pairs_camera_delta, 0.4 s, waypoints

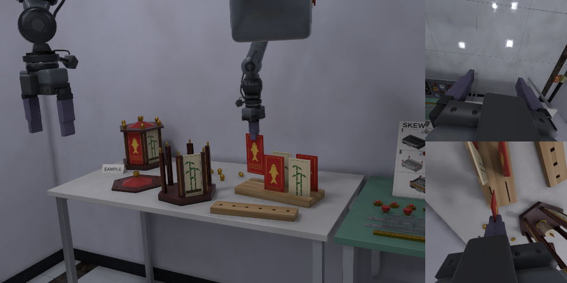R 170 -20 1828, 6 97 22, -68 20 -71, 3. L -338 -28 938, 5 97 23, -84 -8 54, 94. Base. Camera 628, -5 -97 -23

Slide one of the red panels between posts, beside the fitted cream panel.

R: position x=-108 y=-100 z=-39 rotation rx=-1.1 ry=+28.0 rz=+4.7 grip=+1 | L: position x=+0 y=+0 z=+0
